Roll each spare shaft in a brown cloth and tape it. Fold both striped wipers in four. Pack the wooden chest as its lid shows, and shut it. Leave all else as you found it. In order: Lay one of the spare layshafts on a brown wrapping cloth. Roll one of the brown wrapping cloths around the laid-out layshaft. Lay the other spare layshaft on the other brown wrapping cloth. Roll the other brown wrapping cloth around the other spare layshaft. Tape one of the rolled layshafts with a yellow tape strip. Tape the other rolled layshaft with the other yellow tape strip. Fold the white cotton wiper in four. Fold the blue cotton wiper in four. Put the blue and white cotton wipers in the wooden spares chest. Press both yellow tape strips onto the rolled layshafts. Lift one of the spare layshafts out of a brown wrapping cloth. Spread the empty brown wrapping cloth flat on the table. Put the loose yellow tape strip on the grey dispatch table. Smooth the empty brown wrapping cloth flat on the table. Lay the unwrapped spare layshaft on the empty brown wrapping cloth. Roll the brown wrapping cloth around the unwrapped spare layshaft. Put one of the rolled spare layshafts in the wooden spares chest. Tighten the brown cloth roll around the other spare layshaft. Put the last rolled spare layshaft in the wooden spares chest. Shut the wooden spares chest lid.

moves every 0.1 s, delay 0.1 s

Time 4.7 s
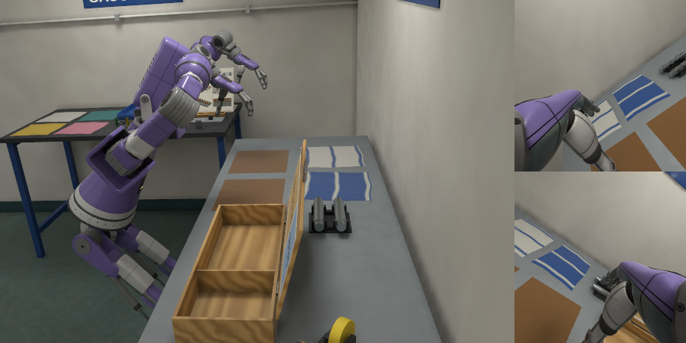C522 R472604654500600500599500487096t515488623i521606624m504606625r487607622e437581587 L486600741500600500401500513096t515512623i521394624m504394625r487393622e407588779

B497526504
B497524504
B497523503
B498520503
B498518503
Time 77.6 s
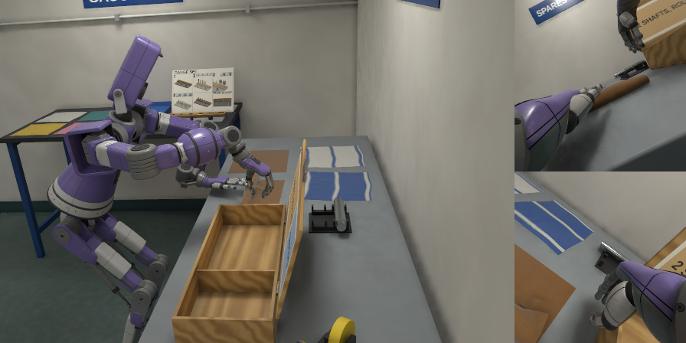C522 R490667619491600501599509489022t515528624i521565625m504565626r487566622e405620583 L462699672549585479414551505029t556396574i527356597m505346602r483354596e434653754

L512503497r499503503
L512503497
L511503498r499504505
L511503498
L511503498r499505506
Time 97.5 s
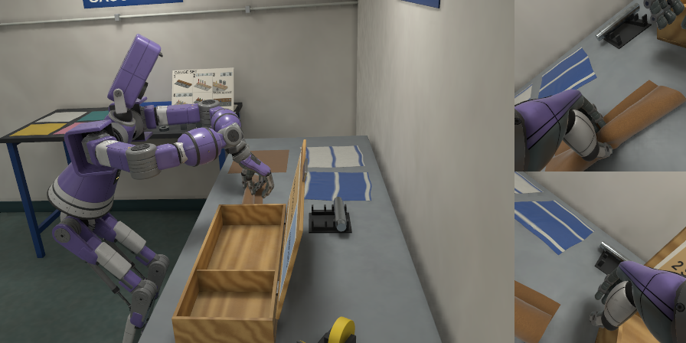C522 R490667619491600501599509489022t515528624i521565625m504565626r487566622e405620583 L482684671477597502403477512027t515478625i521436626m504436626r487439621e440625743

L490506502502500513500
L490506502503500512500
L490505502503500512500
L490505502502499512500
L491505502502499511500
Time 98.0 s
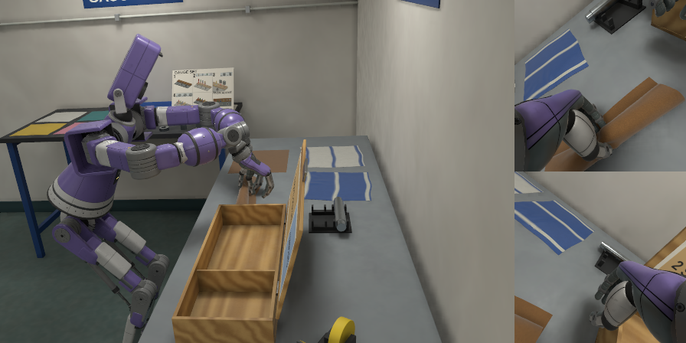C522 R490667619491600501599509489022t515528624i521565625m504565626r487566622e405620583 L477685672458591505410458511027t515478625i521436626m504436626r487439621e441627740

L492505502502500510500
L493504502502500508500
L495504501501500505500
hold
L498503500500500502500
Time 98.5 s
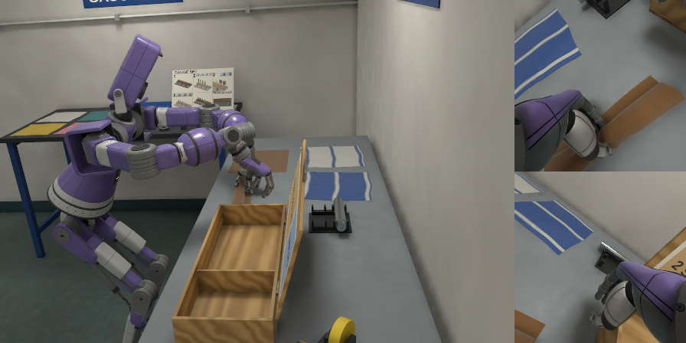C522 R490667619491600501599509489022t515528624i521565625m504565626r487566622e405620583 L474685673446584506417445509027t515478625i521436626m504437626r487439621e441628737

hold
hold
hold
Lt501487498i499507498m500503499r500499500
Lt501493499i500500499m500498500r500494501
Lt500500499i500492499m500492500r500490500
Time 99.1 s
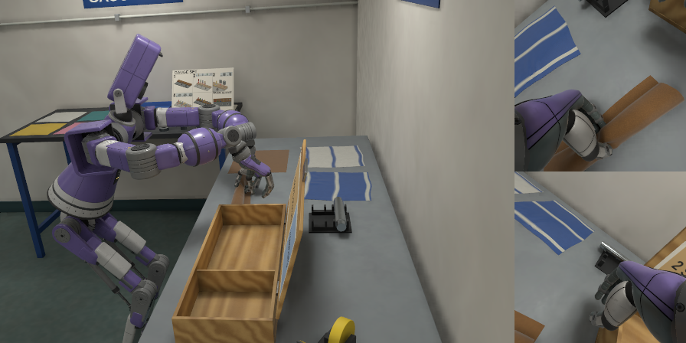C522 R490667619491600501599509489022t515528624i521565625m504565626r487566622e405620583 L474685673444583506418444510027t515478625i521436626m504436626r487439621e441628737

Lt500503499i500489499m500489500r501490500
Lt500504499i500489499m501490499r500490500
Li500494500m500495500
Li500498500m500498500
hold
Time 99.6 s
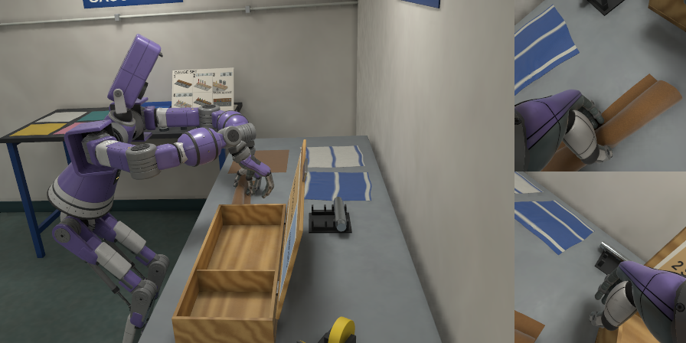C522 R490667619491600501599509489022t515528624i521565625m504565626r487566622e405620583 L473686672444583506418444510042t515482624i521424625m504425625r487425622e441629737

Lt501500500
hold
hold
L501497500500500499500
L502493500500500497500
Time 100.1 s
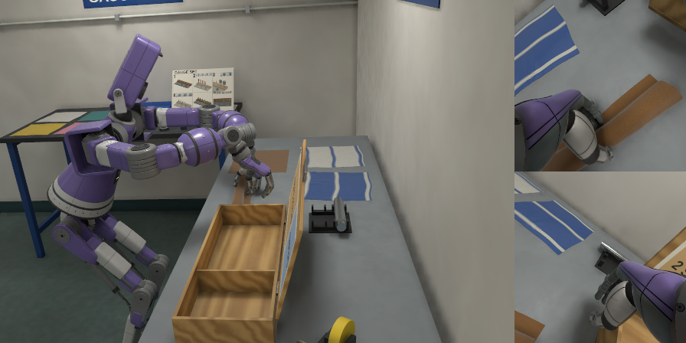C522 R490667619491600501599509489022t515528624i521565625m504565626r487566622e405620583 L473686673444583506418444509043t515482624i521424625m504424625r487424622e441629737

L504488499500500495500e500488503
L505485499499500493500i500501500
L503482499499500490500
L499483500498500488500
L496485500498500486500
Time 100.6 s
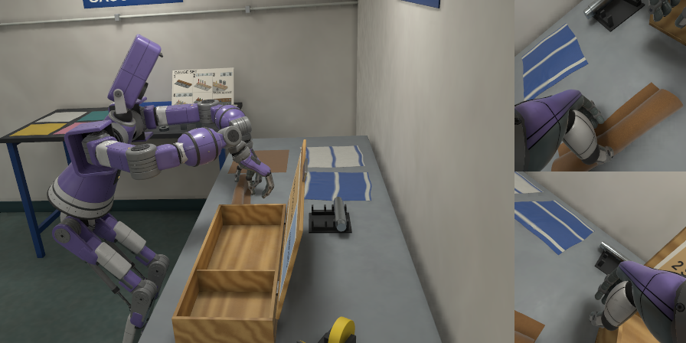C522 R490667619491600501599509489022t515528624i521565625m504565626r487566622e405620583 L475679672455589505411455510042t515482624i521425625m504424625r487424622e441624739

L494488500498500486500
L491490501498500486500
L490492501498500486500
L490494501497500486500
L490496501497500486500
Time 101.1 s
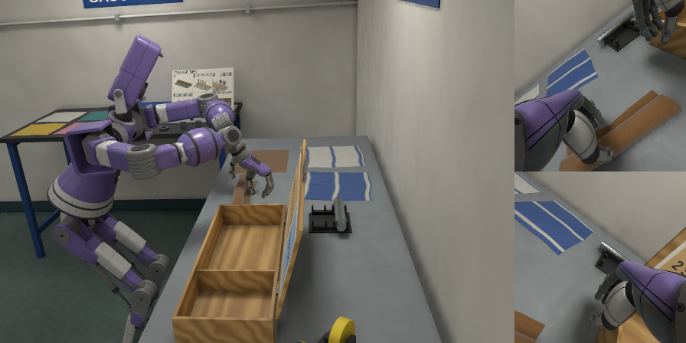C522 R490667619491600501599509489022t515528624i521565625m504565626r487566622e405620583 L473674672480598503403480511042t515482624i521425625m504424625r487424622e440619747

L489499502497500487500e498494510
L489500502497500487500e498495510
L489500502496500487500
L488502501495499487500
L488503501495499488500
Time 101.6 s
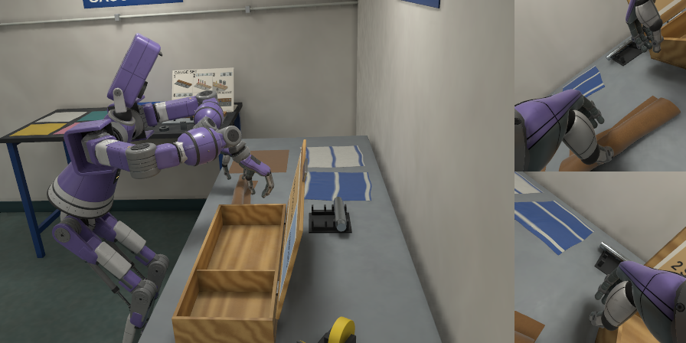C522 R490667619491600501599509489022t515528624i521565625m504565626r487566622e405620583 L468673673504600497401505511042t515482624i521425625m504424625r487424622e438617752

L489503500495500490500
L492503501496500493500
L494503501498500495500
L497501500499500497500
hold
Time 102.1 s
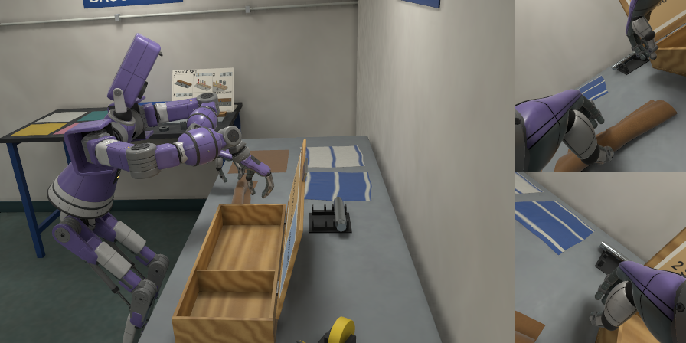C522 R490667619491600501599509489022t515528624i521565625m504565626r487566622e405620583 L464674673520598491403520510042t515482624i521425625m504424625r487424622e438621754

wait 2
Lt504498501i500496500
Lt528485499i501480499m500487503r500495501
Lt548463486i503459493m500462501r499476500
Lt548443469i505443478m500441490r497456494
Lt522435456i504454475m501444480r496444480
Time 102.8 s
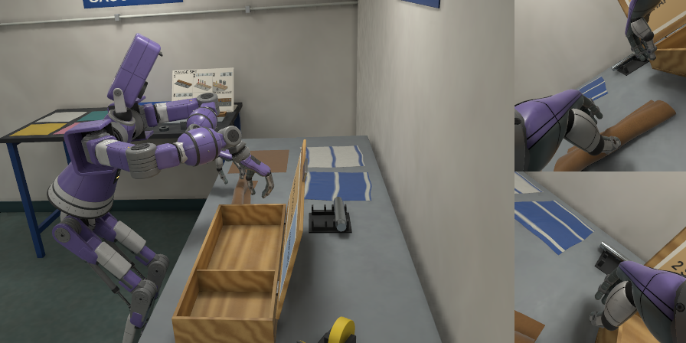C522 R490667619491600501599509489022t515528624i521565625m504565626r487566622e405620583 L464674672520598491403520510048t553460619i523395622m504399629r487410623e438621754

Lt495447461i502476483m501461477r496456477
Lt485468475i501493493
Lt489486489i501495495m500491492r499491491
Lt493495497m500496496r500496496
Re500506499 L499501500500500499500r500498498
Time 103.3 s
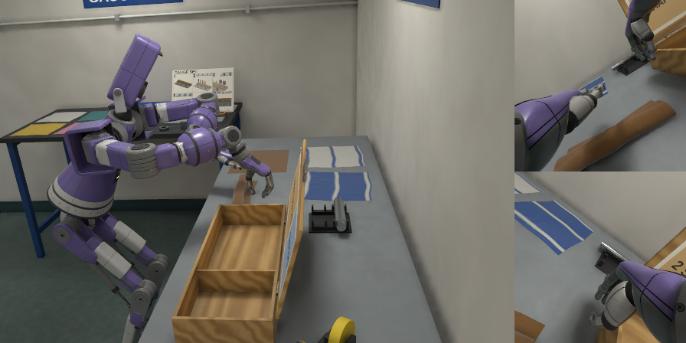C522 R490667619491600501599509489022t515528624i521565625m504565626r487566622e405620583 L464674672520598491403520510029t559397573i527358599m504348603r482357599e438621754

L496503499499500498500t497500502
L492506499499499497500
L490506498498499495500
L487513497497499494500
L485515497497499492500
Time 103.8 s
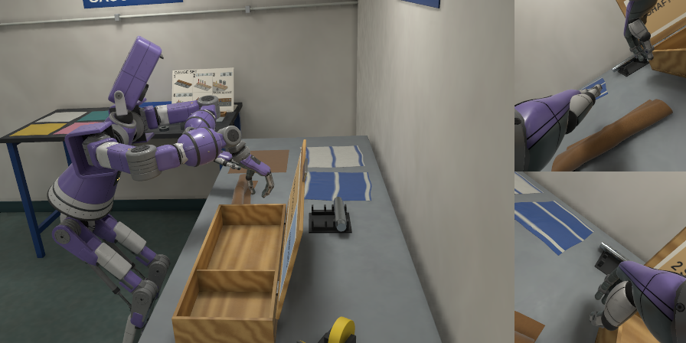C522 R490667619491600501599509489022t515528624i521565625m504565626r487566622e405621583 L461676672524597490404525508029t555396575i527356597m504347602r482355598e439624753

L485518497497499491500
L485519498496499491500e501516486
L487519498496499492500
L487520499496499492500
L489520500497499492500
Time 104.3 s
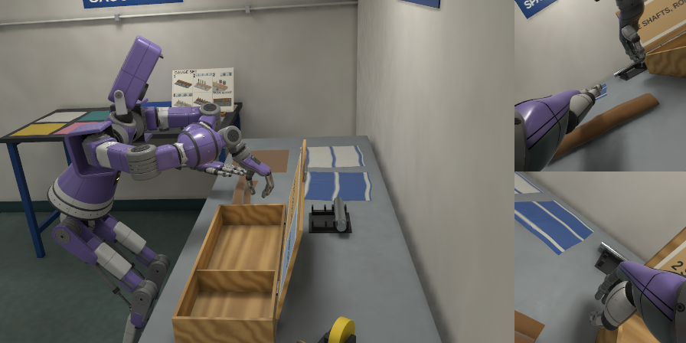C522 R490667619491600501599509489022t515528624i521565625m504565626r487566622e405621583 L455685670539591485408540505029t555396575i527356597m504347602r482355598e440632746

L489521500496499491500
L491520500497499493500e498518488
L494518500e498512492
L497515501e498508496
L498512501500500500500
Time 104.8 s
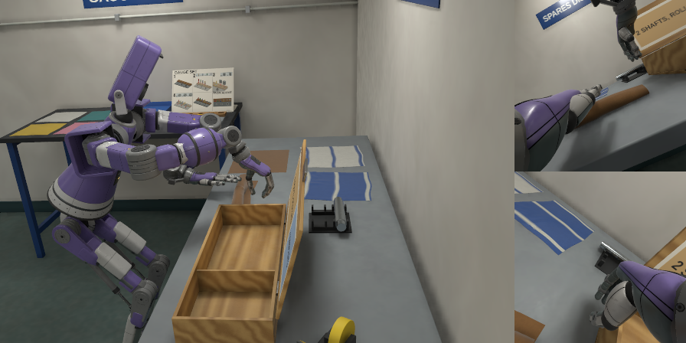C522 R490667619491600501599509489022t515528624i521565625m504565626r487566622e405621583 L450695670550585481414551501029t555396575i527356597m504347602r482355598e439643740

L498507500
hold
hold
hold
L500502501
L500505501
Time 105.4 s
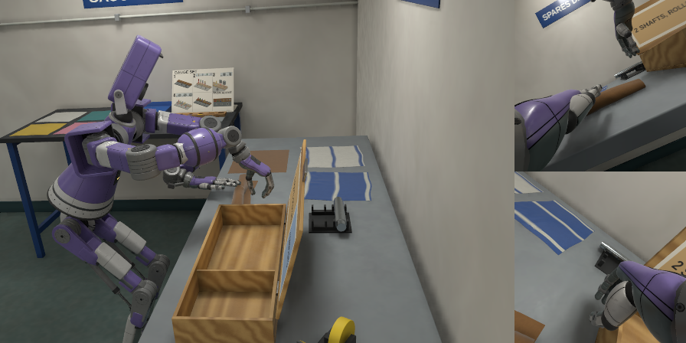C522 R490667619491600501599509489022t515528624i521565625m504565626r487566622e405621583 L449698670550585481414551501029t555396575i527356597m504347602r482355598e439644740

L500507500
L500506500
hold
L500502500
Lr500502502
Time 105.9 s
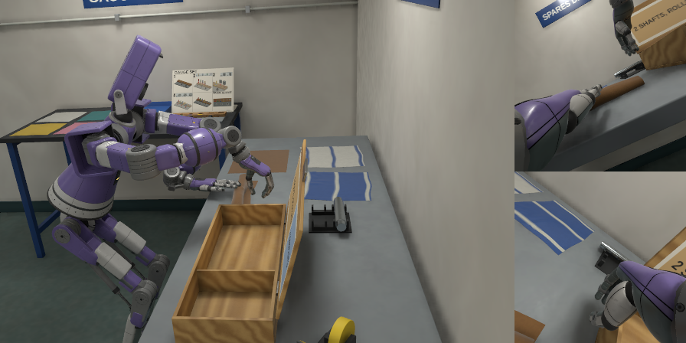C522 R490667619491600501599509489022t515528624i521565625m504565626r487566622e405621583 L449700670550584481414551501030t555396575i527356597m505346601r483354596e438646740

hold
Lr500503503
L502501500
L504500499m499502502
L507500499r499503503
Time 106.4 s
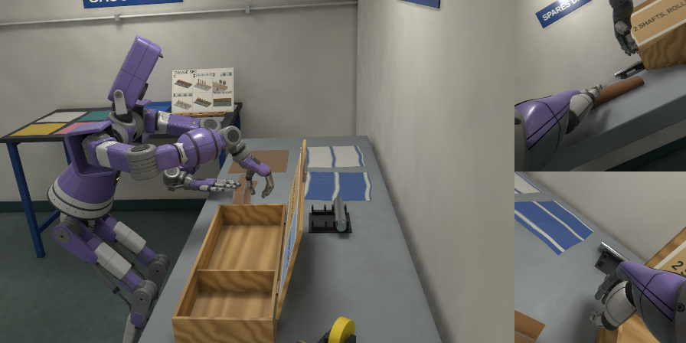C522 R490667619491600501599509489022t515528624i521565625m504565626r487566622e405621583 L450700670550584481414552501030t555396575i527356597m505346601r483354596e438646740

L510500499r499503504
L512500499
L514501498e502493503
L514501497m500500501
L515502497
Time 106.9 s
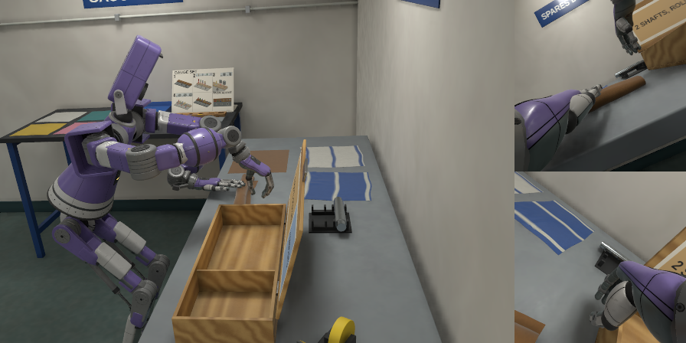C522 R490667619491600501599509489022t515528624i521565625m504565626r487566622e405621583 L455700669551584482414552501029t555396575i527356597m504347602r482353595e439644741

L515503498m501500500r500506507
L515504498
L514504497r500507507
L514505497m500500499r500507507e500498501
L514506497m500500499e501496501
